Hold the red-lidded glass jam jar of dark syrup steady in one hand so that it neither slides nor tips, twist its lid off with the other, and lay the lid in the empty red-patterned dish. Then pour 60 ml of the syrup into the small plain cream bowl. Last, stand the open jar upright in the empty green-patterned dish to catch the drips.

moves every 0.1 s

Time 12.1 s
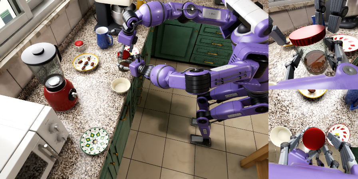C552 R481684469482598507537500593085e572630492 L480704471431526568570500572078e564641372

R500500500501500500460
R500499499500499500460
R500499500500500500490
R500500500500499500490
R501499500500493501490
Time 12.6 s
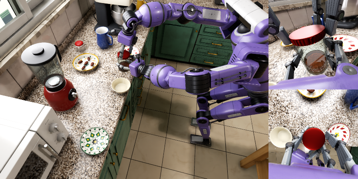C552 R481684469482598507537500593074e572630491 L480704471431526567570500572078e564641372

R501500500500486501500
R500500501500478500500
R500500501500471500500
R500499501500465500500
R501499501500462500500
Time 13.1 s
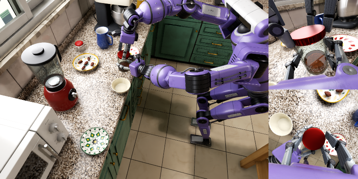C552 R482684469480598498491500600074e572626501 L480704471431526567570500572078e564641372

R500498501500461500500
R500497501500461500500
R500496501500467501500
R500498501500476501500
R500498501500487500500
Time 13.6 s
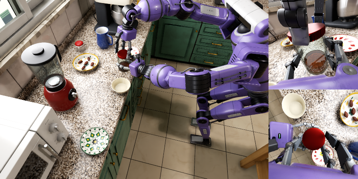C552 R482683470485598486433500574074e571630503 L480704471431526567570500572078e564641372

hold
hold
hold
R501497500
R501494501
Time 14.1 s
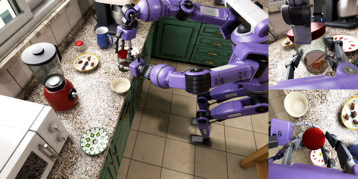C552 R482682470486598486431500572074e571630502 L480704471431526567570500572078e564641372

R502490507
R503487514
R506488526e505483528
R509493536
R511502542501500498500
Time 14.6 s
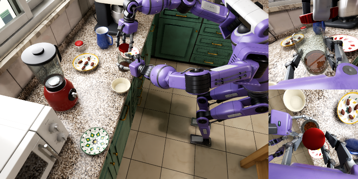C552 R485677481485598486431500572074e574623514 L480704471431526568570500571078e564641372

R511510543502500497500
R510522539505500495500
R509531534507500493500
R508537528507500492500
R507537524507500493500
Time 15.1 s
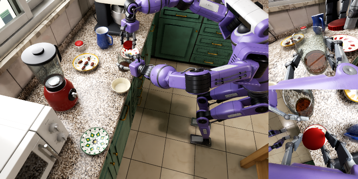C552 R490690501496600495431501572074e575628525 L480704471431526567570500572078e564641372

R504534516505500496500
R502529508503500498500
R501520503
R500512500
R500505500
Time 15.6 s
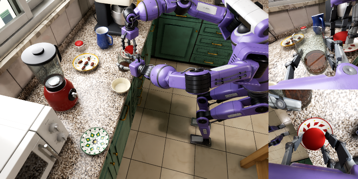C552 R491704506500600500430500572074e573634525 L480704471431526567570500572078e564641372

hold
hold
hold
R500502499
R500505499
R500509500
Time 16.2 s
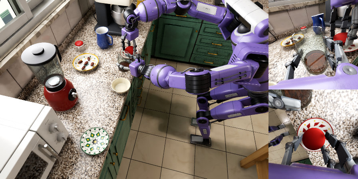C552 R491705506500600500431500572074e573635526 L480704471431526567570500572078e564641372

R500511500500500500510
R500510500
R500507500
hold
hold
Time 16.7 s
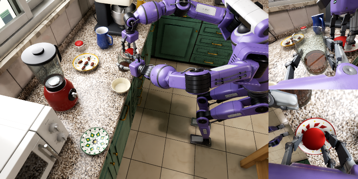C552 R491710506500600500431500572075e573637526 L480704471431526567570500572078e564641372

hold
hold
hold
hold
R500497500500500500503 L500497499
R500492500500500500507 L499493496
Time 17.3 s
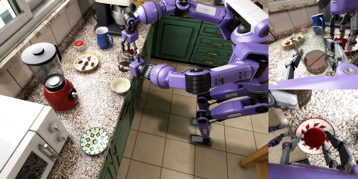C552 R491709506500600500431500572084e573637526 L480704471431526568570500572078e564641372

R502484500 L498485493
R504477499500500500514e504484501 L497480489
R510470498e507477507 L496479483499500501500
R517465496500500500518e511471514 L493481476498500502500
R524461494e516465518 L491484469497500504500e511493481
